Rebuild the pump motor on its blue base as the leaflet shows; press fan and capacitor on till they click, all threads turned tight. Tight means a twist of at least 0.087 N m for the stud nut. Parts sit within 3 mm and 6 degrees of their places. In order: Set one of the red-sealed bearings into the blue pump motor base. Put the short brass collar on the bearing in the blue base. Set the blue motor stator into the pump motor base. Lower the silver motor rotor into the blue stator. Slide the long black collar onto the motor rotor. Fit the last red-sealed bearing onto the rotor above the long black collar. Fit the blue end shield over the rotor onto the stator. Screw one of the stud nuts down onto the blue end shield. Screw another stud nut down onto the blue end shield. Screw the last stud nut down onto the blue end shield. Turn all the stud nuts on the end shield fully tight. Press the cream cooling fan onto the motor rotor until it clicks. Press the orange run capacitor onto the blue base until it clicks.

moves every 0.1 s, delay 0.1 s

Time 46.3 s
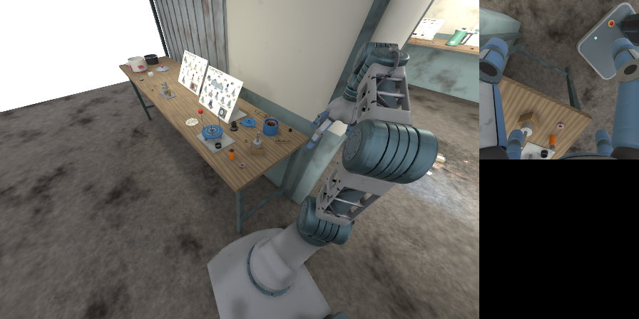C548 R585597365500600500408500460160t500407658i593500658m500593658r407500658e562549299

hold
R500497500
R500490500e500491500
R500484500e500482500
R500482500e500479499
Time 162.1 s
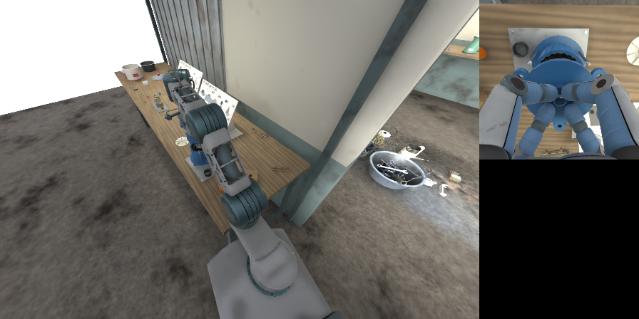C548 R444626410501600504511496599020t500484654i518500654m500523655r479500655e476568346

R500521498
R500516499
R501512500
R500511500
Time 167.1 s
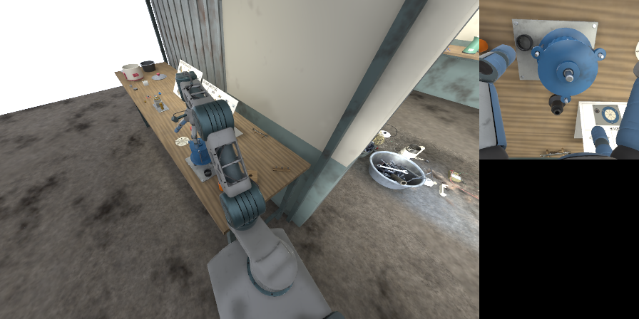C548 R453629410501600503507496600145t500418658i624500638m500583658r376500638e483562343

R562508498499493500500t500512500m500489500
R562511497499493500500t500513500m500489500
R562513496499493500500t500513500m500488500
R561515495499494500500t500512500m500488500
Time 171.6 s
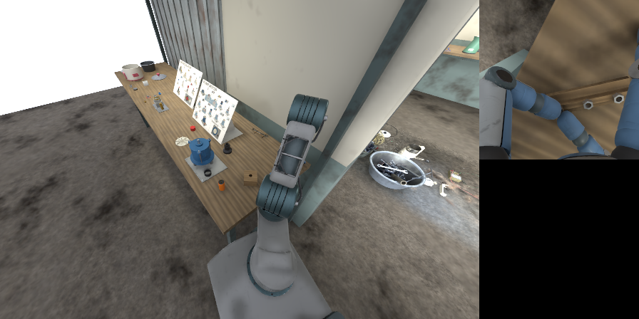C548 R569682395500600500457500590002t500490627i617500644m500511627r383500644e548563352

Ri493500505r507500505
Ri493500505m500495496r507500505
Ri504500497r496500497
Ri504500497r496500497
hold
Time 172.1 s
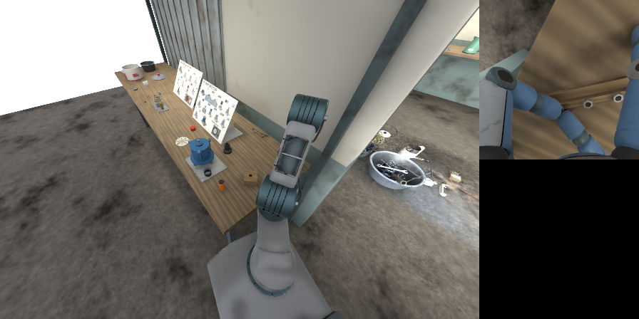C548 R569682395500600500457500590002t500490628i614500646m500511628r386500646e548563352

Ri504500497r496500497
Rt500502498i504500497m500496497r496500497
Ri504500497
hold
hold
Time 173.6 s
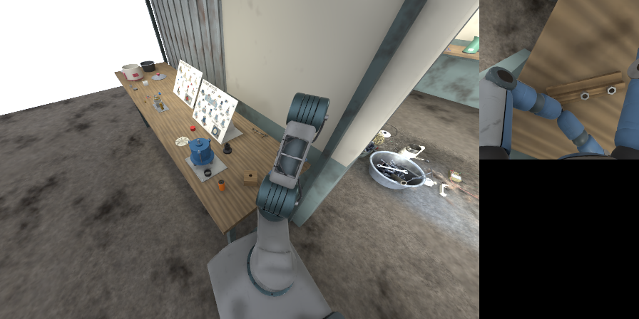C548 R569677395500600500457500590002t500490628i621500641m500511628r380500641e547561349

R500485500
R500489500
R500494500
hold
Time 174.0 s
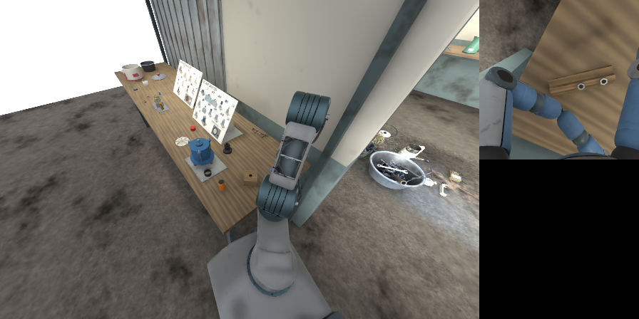C548 R569670395500600500457500590002t500490628i621500641m500511628r380500641e545558346

hold
R492490497500498500500
R483478494500496500500
R474467491500494500500
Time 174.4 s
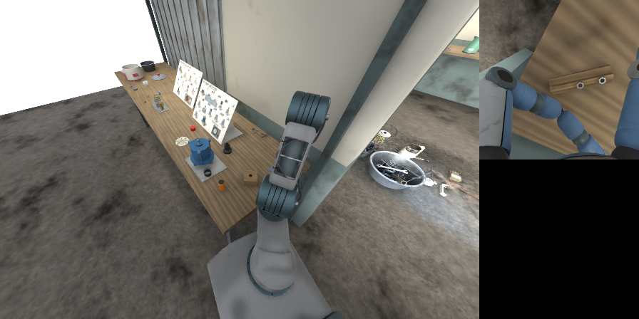C548 R568669395500600500457500590002t500490628i621500641m500511628r380500641e544557344

R469461489499494500500
R468457487499493500500e470487467
R467456486500493500500e471489466
R467457485500493501500e474491466
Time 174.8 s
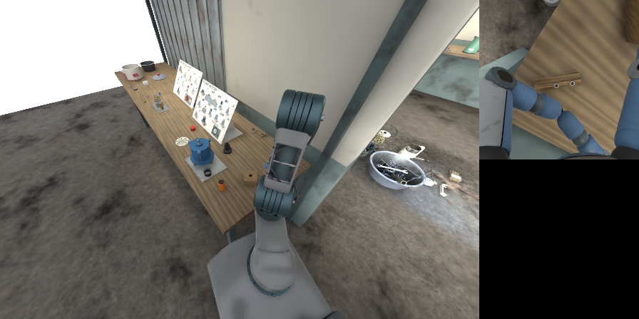C548 R556653390501600500449500586002t500490628i621500641m500511628r380500641e533551332

R469460485499494501500e479494468
R473470486499494500500
R478480489499496500500
R487490494499498501500
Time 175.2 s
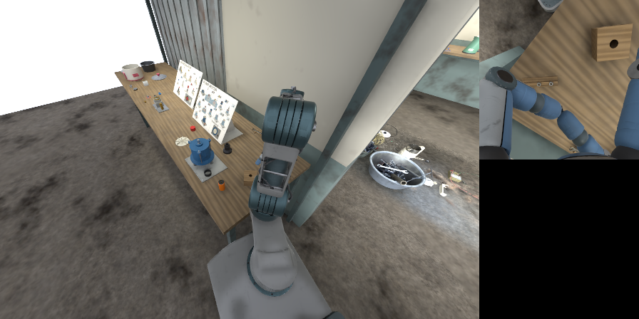C548 R544637384501600501441500581002t500490628i621500641m500511628r380500641e524549318

hold
hold
hold
hold
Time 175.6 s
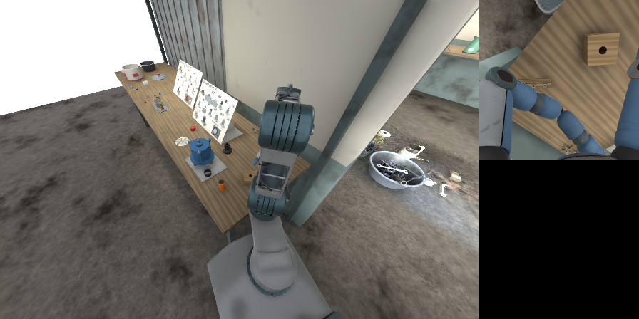C548 R540634383500600500440500580002t500490628i621500641m500511628r380500641e523548316

B497500500
B487500500
B472500500
B458500500
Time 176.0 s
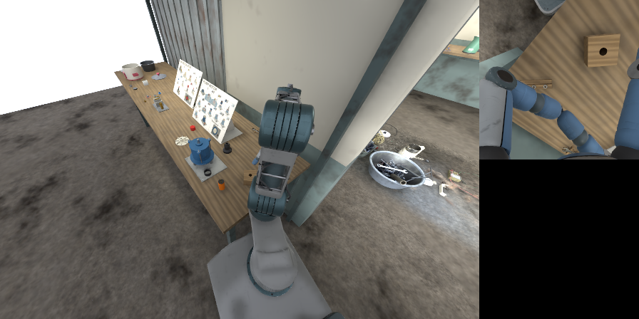C548 R541635382500600499440500580002t500490628i621500641m500511628r380500641e523548315

B449500499
B443500499
B440500499
B442500500
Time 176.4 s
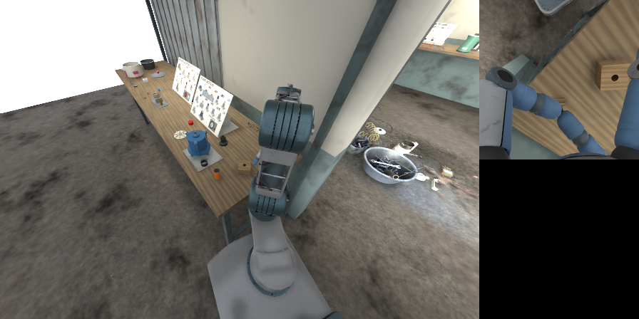C548 R541634383500600500440500580002t500490628i621500641m500511628r380500641e523548316

B448500500
B457500500
B468500500
B483500500
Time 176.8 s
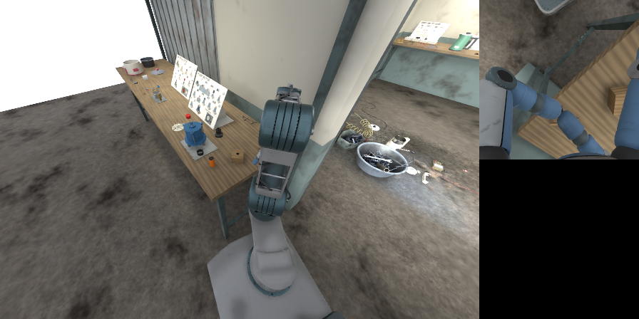C548 R540634383500600500440500580002t500490628i621500641m500511628r380500641e523548316

B495500502
B501500510
B501500522
B500500534
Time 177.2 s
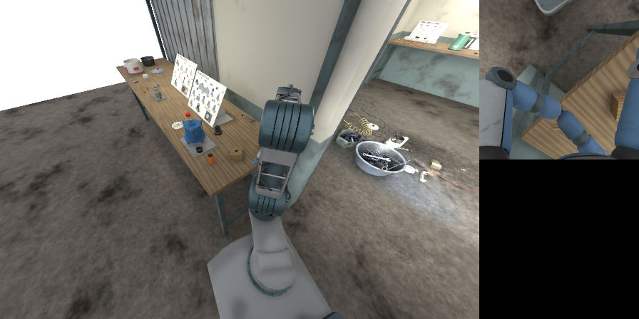C548 R540635382500600500440500580002t500490628i621500641m500511628r380500641e523548316

R499500500 B500500543
B500500551
R499500500500499499500 B500500559
B500500566
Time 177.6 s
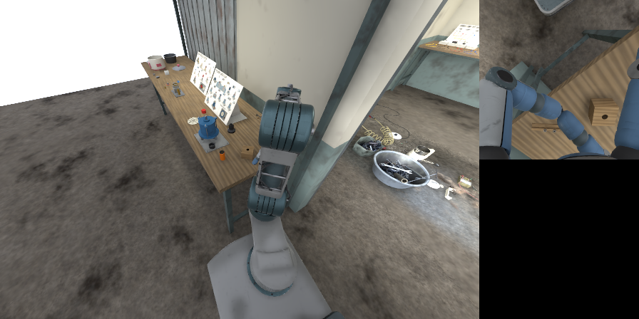C548 R540635383500600500440500580002t500490628i621500641m500511628r380500641e523548316

B500500571
R499500500 B500500575
B500500578
B500500580
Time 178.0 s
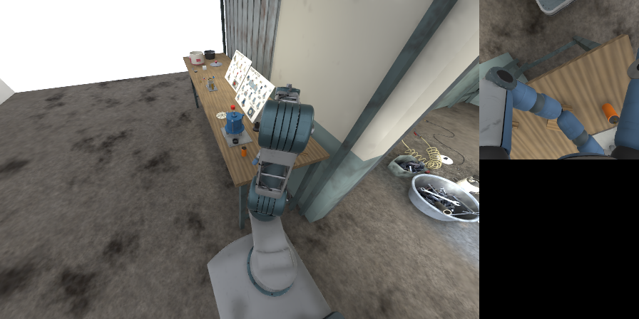C548 R540634383500600500439500579002t500490628i621500641m500511628r380500641e522548316

B500500579
B500500577
B500500574
B500500570
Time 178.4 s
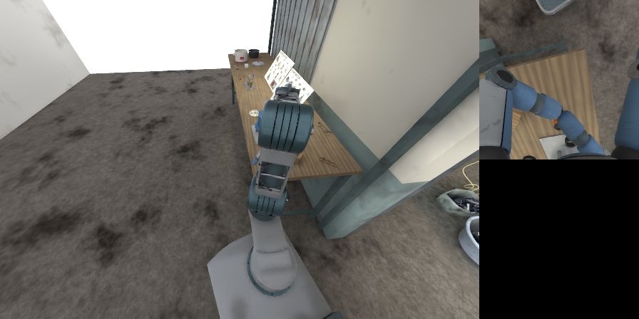C548 R540634383500600500439500579002t500490628i621500641m500511628r380500641e522548316

B500500563
B500500555
R501500500 B500500546
B500500537
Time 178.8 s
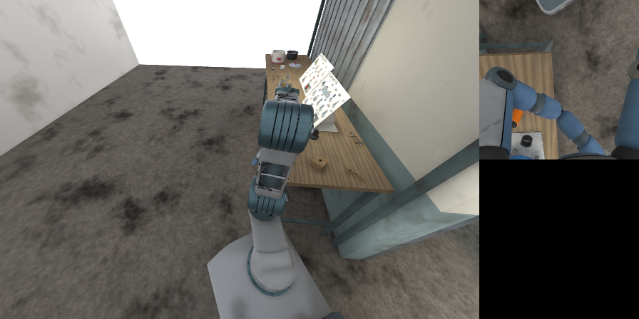C548 R540634383501600500439500579002t500490628i621500641m500511628r380500641e522548316

B500500527
R501500500 B500500516
R501500500500501501500
B504500500
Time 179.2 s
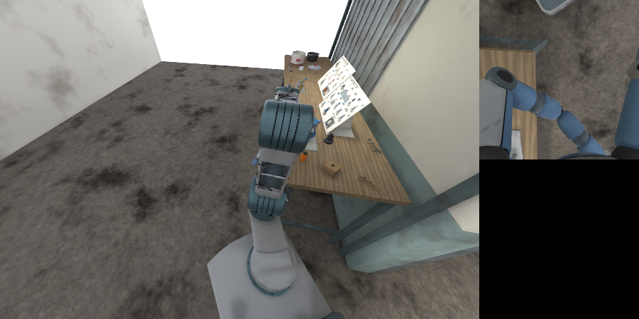C548 R540634383501600500439500579002t500490628i621500641m500511628r380500641e523548316

R501500500 B510500499
B517500500
B524500500
B530500500
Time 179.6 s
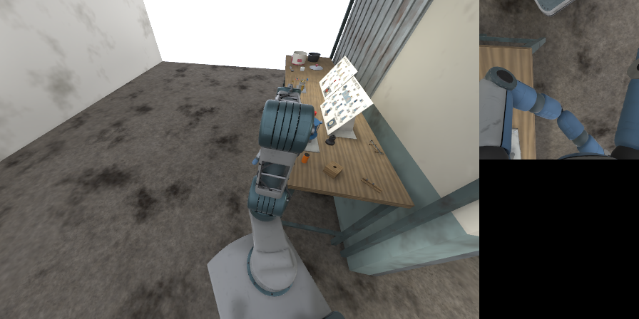C548 R540634383500600500440500580002t500490628i621500641m500511628r380500641e523548316

B535500500
B541500500
B547500500
B552500500
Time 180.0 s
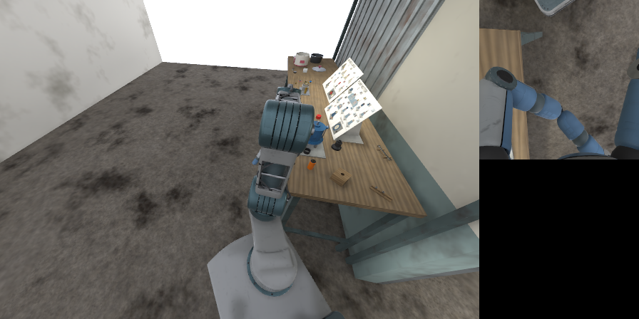C548 R540634383500600500440500580002t500490628i621500641m500511628r380500641e523548316

B556500500
B560500500
B564500500
B567500500
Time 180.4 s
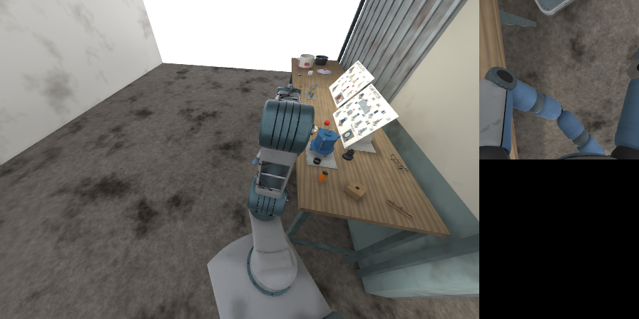C548 R540634383500600500440500580002t500490628i621500641m500511628r380500641e523548316

B569500500
B571500500
B572500500
B573500500
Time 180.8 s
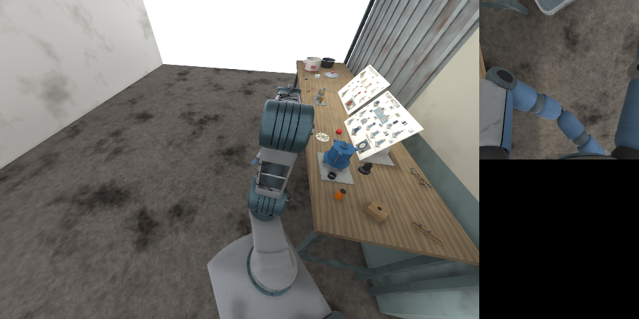C548 R540634383500600500440500580002t500490628i621500641m500511628r380500641e523548316

B573500500
B572500500
B570500500
B568500500
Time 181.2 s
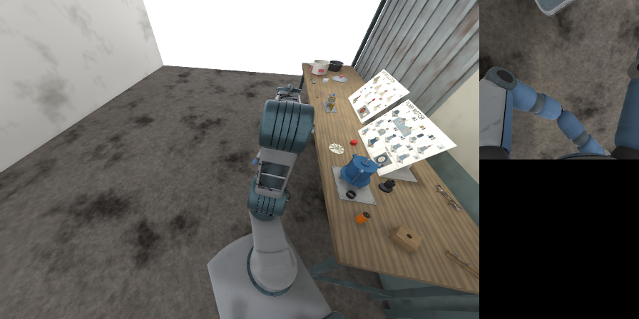C548 R541634383500600500440500580002t500490628i621500641m500511628r380500641e523548316

B566500500
B563500500
B560500500
B555500500
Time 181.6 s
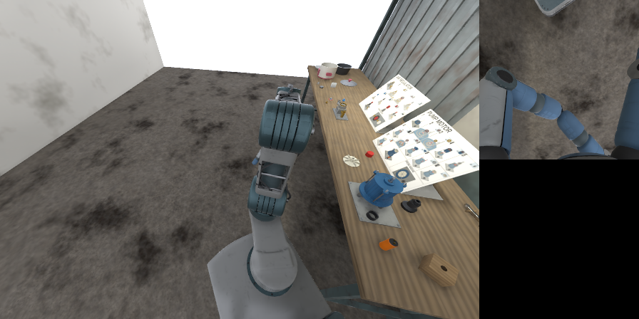C548 R541634382500600500440500580002t500490628i621500641m500511628r380500641e523548316

B551500500
B546500500
B540500499
B534500499
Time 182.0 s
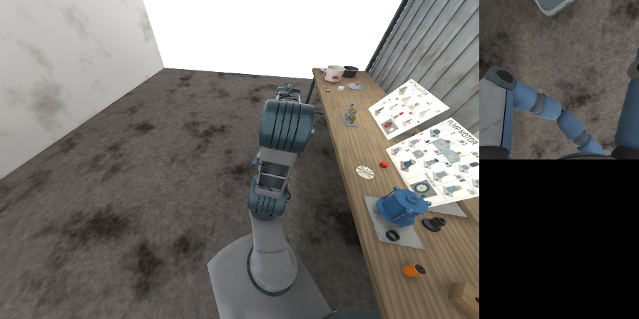C548 R541634383500600500440500580002t500490628i621500641m500511628r380500641e523548316

B528500500
B522500500
B515500500
B509500500
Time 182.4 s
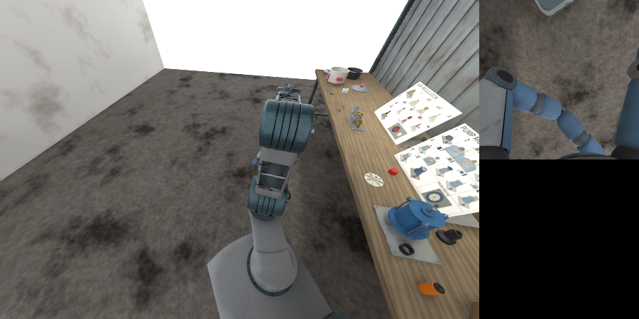C548 R541635382500600500440500580002t500490628i621500641m500511628r380500641e523548316

hold
B500500496
B499500491
B500500485
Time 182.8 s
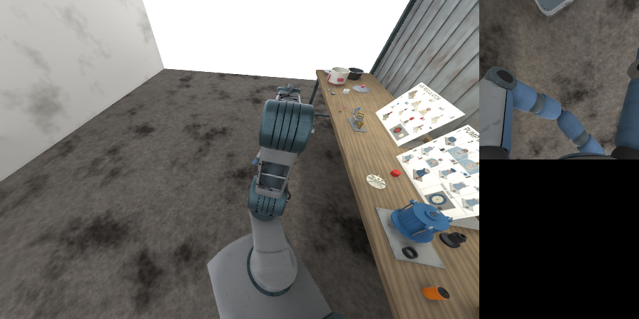C548 R541634383500600500440500580002t500490628i621500641m500511628r380500641e523548316

B500500480
B500500475
R501500500 B500500470
B500500465
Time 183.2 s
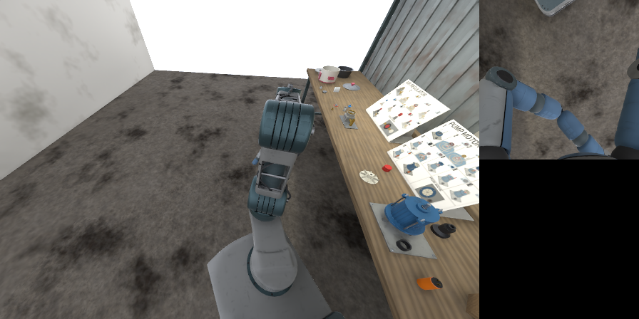C548 R541634383500600500440500580002t500490628i621500641m500511628r380500641e523548316

B500500461
B500500457
B500500452
B500500448
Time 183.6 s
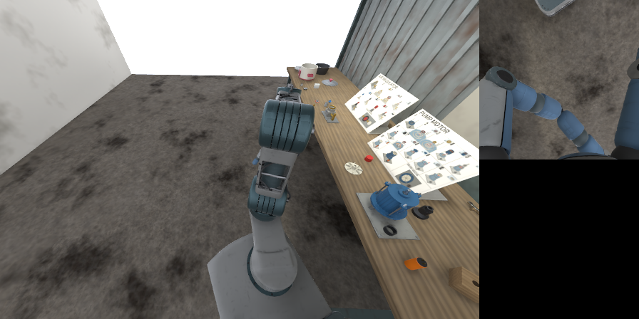C548 R541634383500600500440500580002t500490628i621500641m500511628r380500641e523548316

B500500444
B500500440
R501500500 B500500436
B500500433
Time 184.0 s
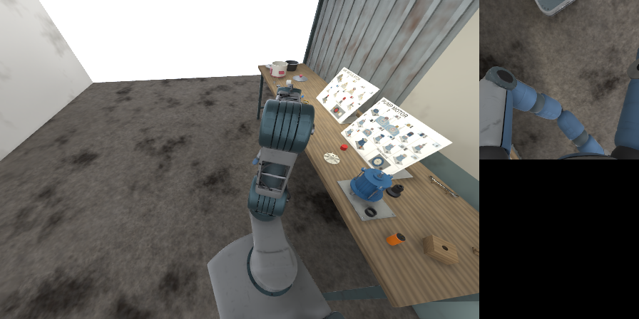C548 R541634383500600500440500580002t500490628i621500641m500511628r380500641e523548316

B500500430
B500500427
B500500424
B500500421
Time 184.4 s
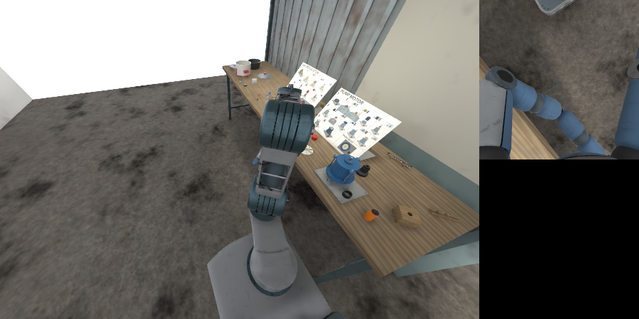C548 R541635383500600500440500580002t500490628i621500641m500511628r380500641e523548316

B500500419
B500500418
B500500416
B500500414
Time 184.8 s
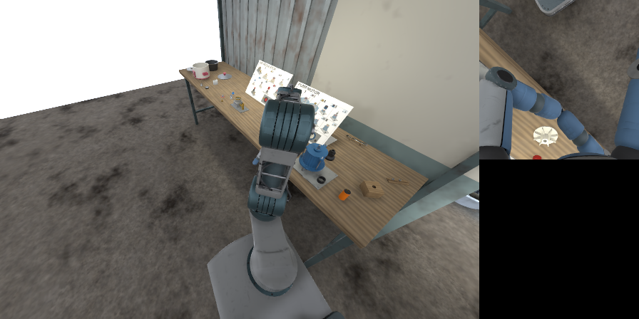C548 R541635383500600500440500580002t500490628i621500641m500511628r380500641e523548316

B500500413
B500500413
B500500413
B500500413
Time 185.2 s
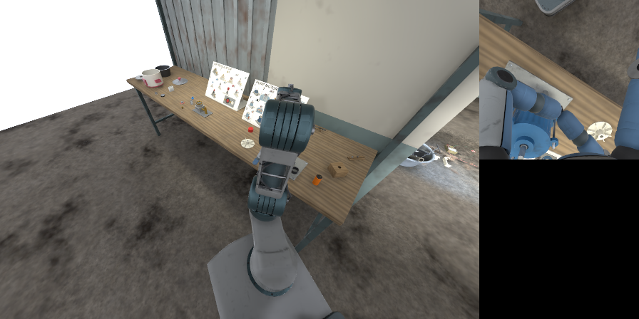C548 R541635383500600500440500580002t500490628i621500641m500511628r380500641e523548316

B500500414
B500500414
B500500415
B500500416
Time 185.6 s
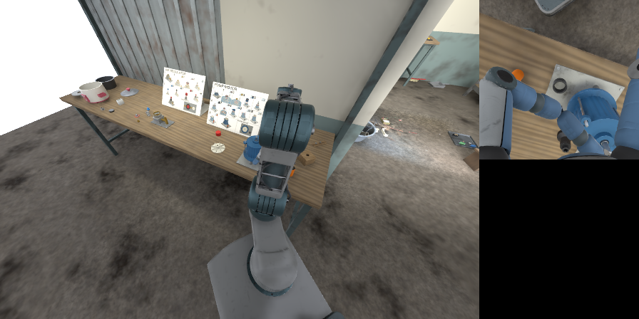C548 R541635383500600500440500580002t500490628i621500641m500511628r380500641e523548316

B500500418
B500500420
B500500422
B500500424
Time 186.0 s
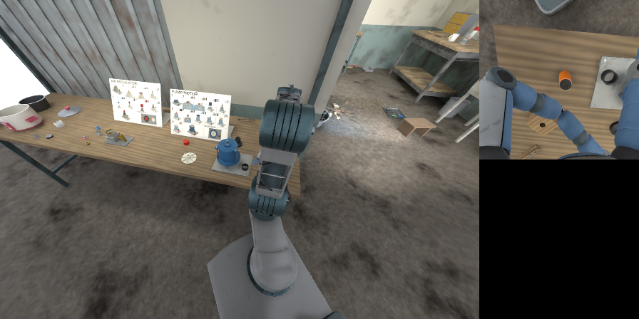C548 R541635383500600500440500580002t500490628i621500641m500511628r380500641e523548316

B500500427
B500500431
B500500434
B500500437
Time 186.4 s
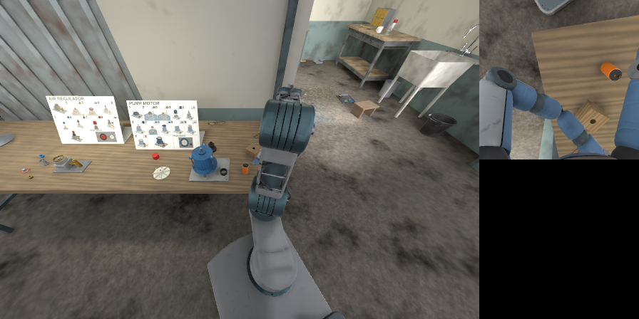C548 R541635383500600500440500580002t500490628i621500641m500511628r380500641e523548316

B500500441
B500500446
B500500450
B500500454
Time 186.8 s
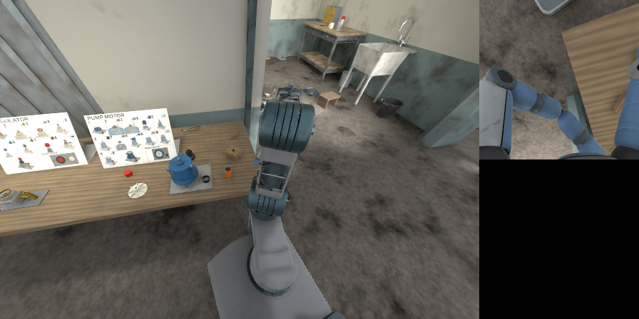C548 R541635383500600500440500580002t500490628i621500641m500511628r380500641e523548316

B500500458
B500500462
R499500500 B500500467
B500500473
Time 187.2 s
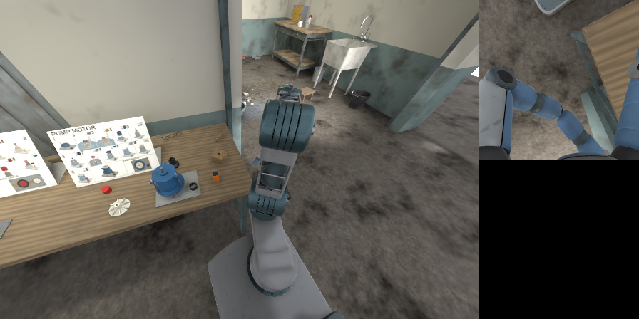C548 R541635383500600500440500580002t500490628i621500641m500511628r380500641e523548316

B500500478
B500500483
R499499500 B500500487
B500500493
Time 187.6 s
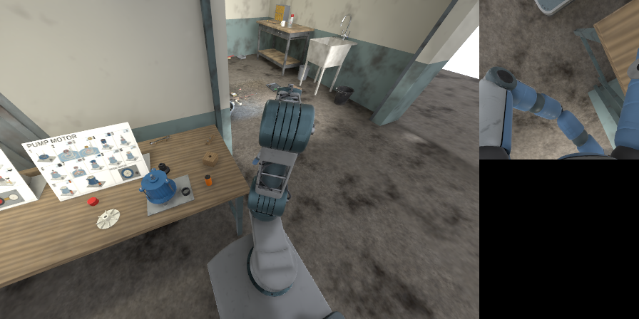C548 R541635383500600500440500580002t500490628i621500641m500511628r380500641e523548316

B502500497
B512500500
R500501500 B527500501
B541500501
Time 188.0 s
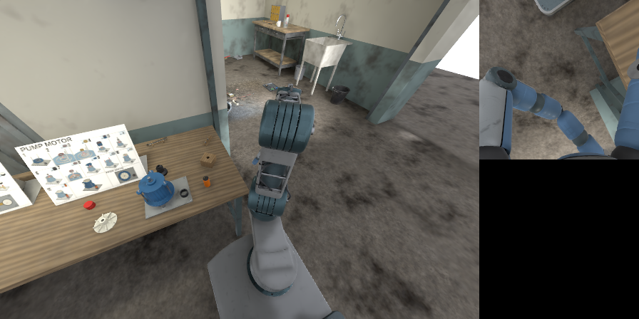C548 R540634383500600500440500580002t500490628i621500641m500511628r380500641e522548317

B549500501
B550500500
B543500500
B531500500
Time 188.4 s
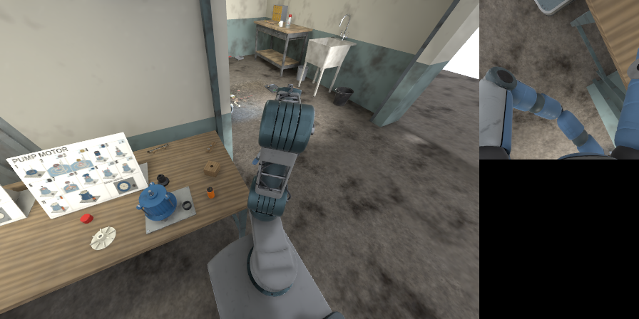C548 R541635383500600500440500580002t500490628i621500641m500511628r380500641e523548316

B515500500
hold
hold
hold
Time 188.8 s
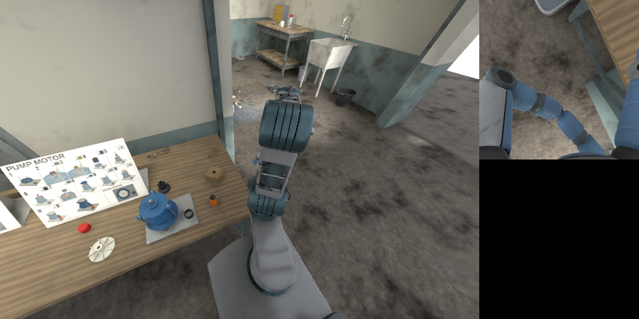C548 R541635383500600500440500580002t500490628i621500641m500511628r380500641e523548316

hold
hold
hold
hold
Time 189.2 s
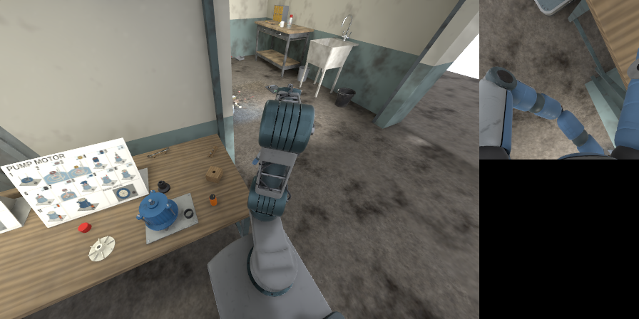C548 R541634383500600500440500580002t500490628i621500641m500511628r380500641e523548316

R487499493500489500500
R473498486500477500500
R457497482500466500500
R449497482500459501500
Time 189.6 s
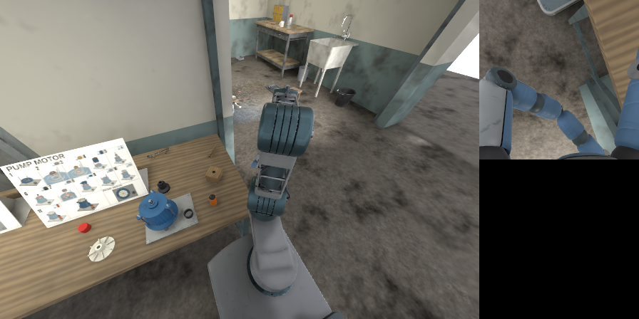C548 R535634380500600500428500569002t500490628i621500641m500511628r380500641e521549312

R445497482500455501500
R444496481501455501500
R443496480500455501500
R444496479500455501500
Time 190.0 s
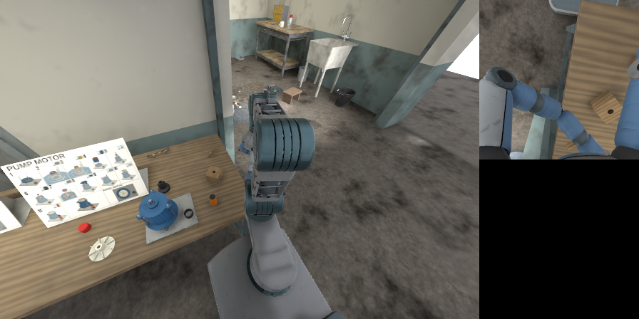C548 R513633372499600501401499514002t500490628i621500641m500511628r380500641e518550302

R446497478500455501500
R447497476501456502500
R448498473501456502500
R449499470501455501500
